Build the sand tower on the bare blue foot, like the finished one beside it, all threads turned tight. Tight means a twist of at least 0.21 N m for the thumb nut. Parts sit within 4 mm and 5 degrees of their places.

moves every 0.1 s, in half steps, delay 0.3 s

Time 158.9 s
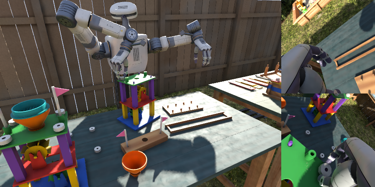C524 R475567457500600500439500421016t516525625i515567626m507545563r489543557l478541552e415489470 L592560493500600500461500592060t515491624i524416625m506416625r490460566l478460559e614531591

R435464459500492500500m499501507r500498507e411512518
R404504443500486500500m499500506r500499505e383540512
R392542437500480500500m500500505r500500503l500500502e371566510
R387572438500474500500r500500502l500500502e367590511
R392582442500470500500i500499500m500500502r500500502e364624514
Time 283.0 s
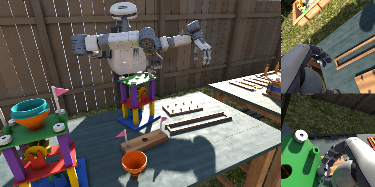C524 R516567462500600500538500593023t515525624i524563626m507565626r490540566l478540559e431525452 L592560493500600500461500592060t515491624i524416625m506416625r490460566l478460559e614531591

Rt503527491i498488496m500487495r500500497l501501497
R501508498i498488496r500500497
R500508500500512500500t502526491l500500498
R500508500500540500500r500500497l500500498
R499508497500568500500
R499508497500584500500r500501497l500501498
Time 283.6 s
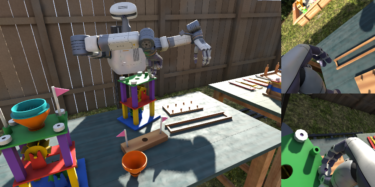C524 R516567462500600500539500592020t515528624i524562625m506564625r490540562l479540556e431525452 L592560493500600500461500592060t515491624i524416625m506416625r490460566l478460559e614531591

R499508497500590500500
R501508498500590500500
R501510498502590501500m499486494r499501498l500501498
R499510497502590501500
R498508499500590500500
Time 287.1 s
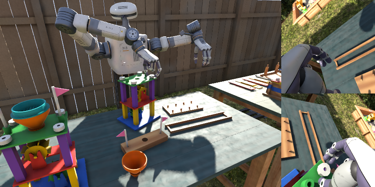C524 R516567462500600500590500457037t513521624i523573625m507573626r490541563l478540556e414497465 L592560493500600500461500592060t515491624i524416625m506416625r490460566l478460559e614531591

R485458487500476500500l501500501
R472470475500456500500
R461482463502438501500
R455490457502424501500l500499501
R452494454500412500500e478602462
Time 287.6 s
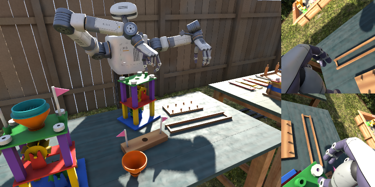C524 R515559460500600499594500466036t515521624i524573625m507572626r490540566l479540559e411498465 L593560493500600500461500592060t515491624i524416625m506416625r490460566l478460559e614531591

R450498453500404500500e498590466
R448504451500400500500e520572470
R450508453500404500500e534546477
R453514456500412500500e544532480
R459518462500428500500
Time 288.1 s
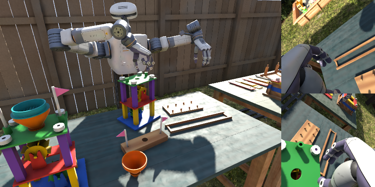C524 R503557450500600500594500533036t515521624i524573625m507572626r490540566l479539560e403519457 L592560493500600500461500592060t515491624i524416625m506416625r490460566l478460559e614531591

R469526472499444502500
R481530481499462502500
R492532491
R499530497
R500526500497500501500
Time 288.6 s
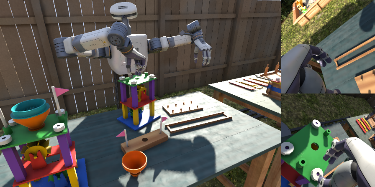C524 R493561441500600501557499582036t515521624i524573625m507572626r490540566l479539560e410527453 L592560493500600500461500592060t515491624i524416625m506416625r490460566l478460559e614531591

R500518500
hold
hold
hold
hold
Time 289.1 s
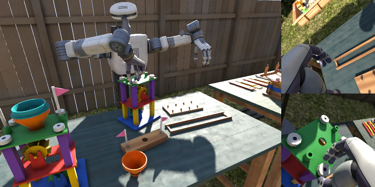C524 R492567440500600500553500585036t515521624i524573625m507572626r490540566l479539560e412531452 L592560493500600500461500592060t515491624i524416625m506416625r490460566l478460559e614531591

hold
Rt500505500i500495500m500494500
R498500499
Ri500495500m500494500
R496500499t500504500i500495500m500494500
Rt500504500i500495500m500494500
Rt500499500i500495500m500499499
R500504500500502500500t500505499i500498499m500496498
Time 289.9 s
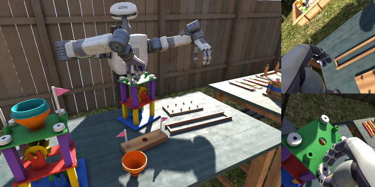C524 R492567440500600500553500584027t515525624i524568625m507567626r490540566l479539560e411531452 L592560493500600500461500592060t515491624i524416625m506416625r490460566l478460559e614531591

R498508499t501516496i499494498m499491497r500500498l500501498
R498508499t502522493i499492497m499489496r500500497l501500497
R499508497t502522493i499491497m499488495l501501497
R501508498t503524492i498490497m499487495r500500497l501501497
Rt503526491i498489496m499486494r500500497
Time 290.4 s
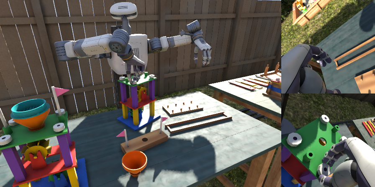C524 R492567440500600500554500584022t515527624i524564625m507564626r490540565l478539559e411531452 L593560493500600500461500592060t515491624i524416625m506416625r490460566l478460559e614531591

R500508500500518500500t503527490i498488496m500485494l500500498
R499508497500550500500r500500497l500500498
R499508497500578500500l500500498
R498508499502592501500
R498508499502594501500r500501498l500501498
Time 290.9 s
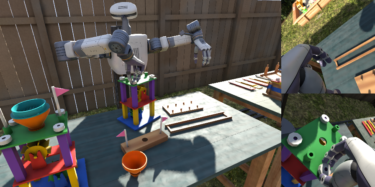C524 R492568440500600500557500582020t515528624i524563625m506564625r490540561l479540555e410531452 L592560493500600500461500592060t515491624i524416625m506416625r490460566l478460559e614531591

R499508497500594500500
R499510497499596502500
R499510497500596500500t506527490r499501499l500501499
R499508497500594500500
R499508497500594500500t510527490i498491497m498483493r500501499
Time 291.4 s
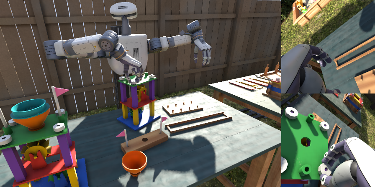C524 R492568440500600500597500525020t512528624i524562625m507565626r490541558l478541552e394530458 L592560493500600500461500592060t515491624i524416625m506416625r490460566l478460559e614531591

R501508498500582500500
R501508498500562500500t514527490r500501499
R499502497500472500500t516527490i497491497
hold
R497502495t517527490m499482492
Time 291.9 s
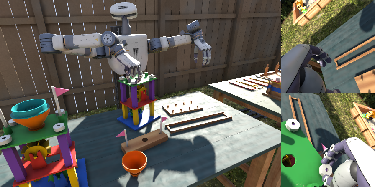C524 R492568440500600500588500452019t507529623i525561624m507565626r490542556l478542551e388523462 L592560493500600500461500592060t515491624i524416625m506416625r490460566l478460559e614531591

hold
Ri497488496m499483493
R501502498501504503500
R501504498502522501500
R501506498500540500500
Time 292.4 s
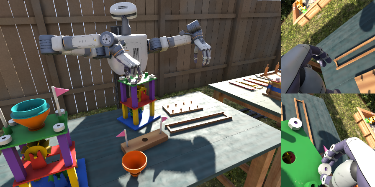C524 R492568440500600500593500464020t512529624i525563625m506565626r490543556l478542551e388524462 L592560493500600500461500592060t515491624i524416625m506416625r490460566l478460559e614531591

R500508500500550500500
R500508500499554502500t514527490
R501508498499556502500
R499508497499552502500t517527489
R499508497502536501500
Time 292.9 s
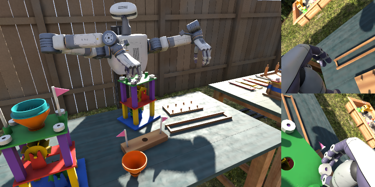C524 R492568440501600500584500446019t511529623i524562625m506565626r490543556l478542551e389522462 L592560493500600500461500592060t515491624i524416625m506416625r490460566l478460559e614531591

R499508497502518501500
Rt518529489
hold
hold
R499504497499502502500t510515496i498495498m500491496
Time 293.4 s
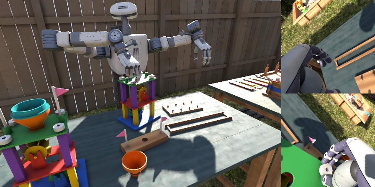C524 R492568440501600500563500423020t510528623i524561624m506565626r490543556l478542551e392519461 L593560493500600500461500592060t515491624i524416625m506416625r490460566l478460559e614531591

R499502497499500502500t500500499i500500501m500499500
R499498497502498501500t500498500i500502500m500502500
R499496497502498501500t501496500i500504500m500504500
Rt502494501i500508500m500508500r500499502l500499501
R500496500t504494501i499509500m500506500r500497503l501498505
Rt504497500r500498506l500499503
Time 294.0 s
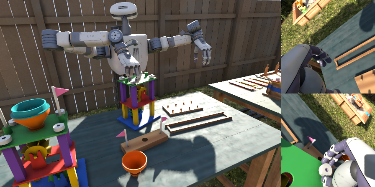C524 R492568440500600500564500423023t509526623i525563625m506566626r490543556l478542551e392519461 L593560493500600500461500592060t515491624i524416625m506416625r490460566l478460559e614531591

Rt503500500i499502500r500499504l501498506
Rm500499499r500500503
R500488500r500500502
R499464502t501500500r500500502l500500502
R495454503500492500500r500500502
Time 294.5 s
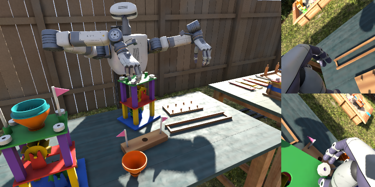C524 R492567440500600500564500424037t514521624i524573625m506573626r490540561l478540555e392519461 L592560493500600500461500592060t515491624i524416625m506416625r490460566l478460559e614531591

R489464507500478500500r500500502
R484482510500458500500r500500502e464510514
R481490513500438500500e462520513
R481492515500420500500e464532510
R480494517501408498500e476538503
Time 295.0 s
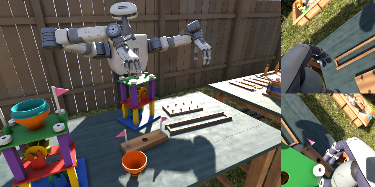C524 R491560440500600500569500427036t515521624i524572625m506572625r490540564l478539559e391518462 L593560493500600500461500592060t515491624i524416625m506416625r490460566l478460559e614531591

R480496517501400498500
R483498516500398500500
R483500516500394500500
R485500516500394500500e540524473
R485500516500394500500e553514470
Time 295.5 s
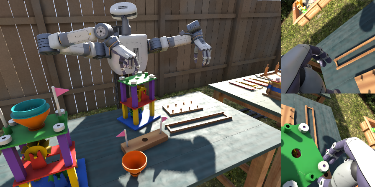C524 R486558444500600500599500485036t515521624i524572625m506572625r490540566l479539559e384525464 L592560493500600500461500592060t515491624i524416625m506416625r490460566l478460559e614531591

R486500519500394500500e564506469
R486502519500394500500e568506471
R486504517500396500500e571508472
R486504517499396502500e575506475
R486506519499396502500e574502479
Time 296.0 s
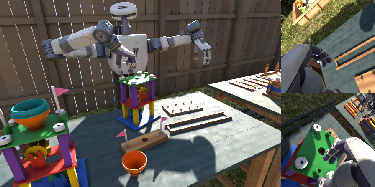C524 R482558448500600500575500566036t515521624i524572625m506572625r490540566l479539559e394530458 L592560493500600500461500592060t515491624i524416625m506416625r490460566l478460559e614531591

R485504521499394502500e567482487
R485506521497396501500e552436501
R485508521497400501500e543396517
R487508521499410502500e536390526
R488512517499422502500e532416525
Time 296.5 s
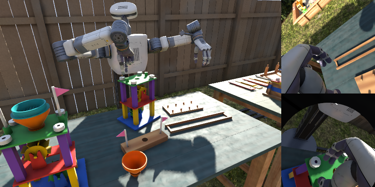C524 R479559453501600501497499600036t515521624i524572625m506572625r490540566l479539559e410531452 L592560493500600500461500592060t515491624i524416625m506416625r490460566l478460559e614531591

R492512512499438502500e524448518
R496518505500460500500e517468512
R497526501500480500500e511484505
R500528500e504498501
R500526500e501506498
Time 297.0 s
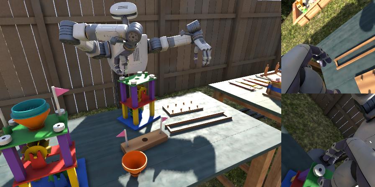C524 R476561457500600500432500573036t515521624i524572625m506572625r490540566l479539559e418510457 L593560493500600500461500592060t515491624i524416625m506416625r490460566l478460559e614531591

R500516500
R500508500
hold
hold
hold
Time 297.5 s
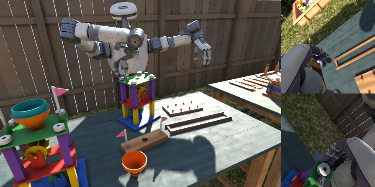C524 R476567457500600500426500567036t515521624i524572625m506572625r490540566l479539559e420509457 L592560493500600500461500592060t515491624i524416625m506416625r490460566l478460559e614531591

Rt500504500i500496500m500496500
hold
R498498499t500504500i500496500m500496500
R499498497500502500500t500503500i500496500m500496500
Rt500503500i500496500m500496500
Rt500503500i500496500m500496500
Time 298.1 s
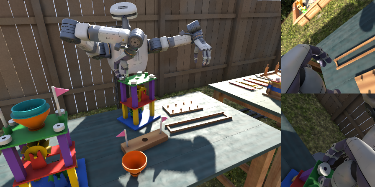C524 R476567457500600500426500567030t515524624i524569625m506569625r490540566l479539559e420509457 L592560493500600500461500592060t515491624i524416625m506416625r490460566l478460559e614531591

Rt500499500i500496500m500501500
R500504500t501509498i499496499m500496499r500500499
R500506500t502520494i499492497m500491496r500500497l501500497
R500508500t502525492i498490496m499489495
Rt503526491i498489496m499489495r500500497
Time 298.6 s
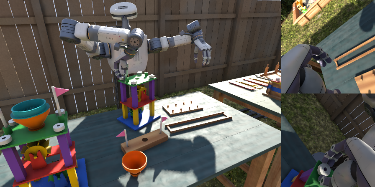C524 R476567457500600500426500568025t515525624i524564626m506566625r490540566l479539559e419509457 L592560493500600500461500592060t515491624i524416625m506416625r490460566l478460559e614531591

Rt503526491m499489496r500500497l501500498
R500506500500518500500i499488497l500500498
R500506500500546500500r500500497l500500498
R500506500500572500500l500500498
R501508498500584500500i498489496m500488495r500501497l500501498
